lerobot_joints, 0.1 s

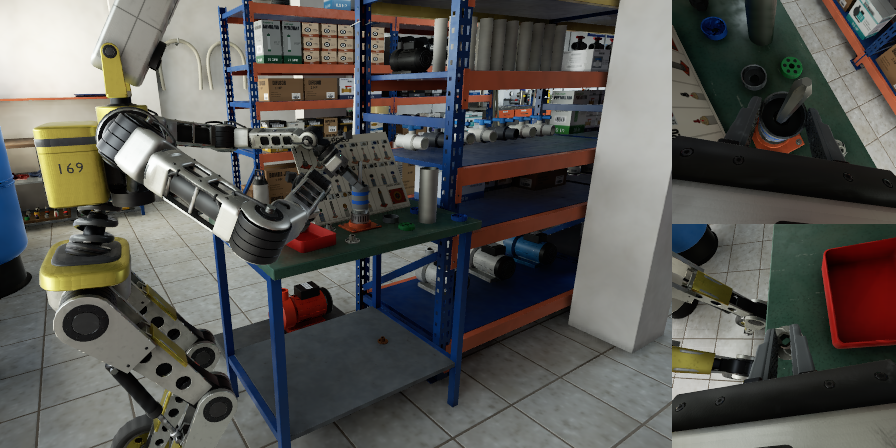R joints 49 47 -61 108 -78 70 -60, 361 -67 71, -22 68 -70, 95 31 0, 15. L joints 78 26 -79 70 -114 48 17, 674 84 138, 62 -35 -70, -49 -87 0, 52. Torso joints 342. Base. Camera 50 -1095 426, 40 87 -30, 91 -42 -2
{"right_j1.pos": 49.3, "right_j2.pos": 46.9, "right_j3.pos": -61.5, "right_j4.pos": 108.2, "right_j5.pos": -78.1, "right_j6.pos": 69.6, "right_j7.pos": -60.2, "right_grip.pos": 14, "left_j1.pos": 77.8, "left_j2.pos": 26.3, "left_j3.pos": -78.7, "left_j4.pos": 69.9, "left_j5.pos": -114.5, "left_j6.pos": 47.8, "left_j7.pos": 17.3, "left_grip.pos": 47, "t1.pos": 342.0, "forward.pos": 0.0, "left.pos": 0.0, "turn_left.pos": 0.0}

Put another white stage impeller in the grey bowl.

{"right_j1.pos": 50.3, "right_j2.pos": 46.1, "right_j3.pos": -61.3, "right_j4.pos": 107.7, "right_j5.pos": -78.5, "right_j6.pos": 69.4, "right_j7.pos": -58.2, "right_grip.pos": 8, "left_j1.pos": 77.6, "left_j2.pos": 26.3, "left_j3.pos": -78.7, "left_j4.pos": 69.9, "left_j5.pos": -114.6, "left_j6.pos": 47.6, "left_j7.pos": 17.3, "left_grip.pos": 62, "t1.pos": 342.0, "forward.pos": 0.1, "left.pos": 0.1, "turn_left.pos": 0.0}
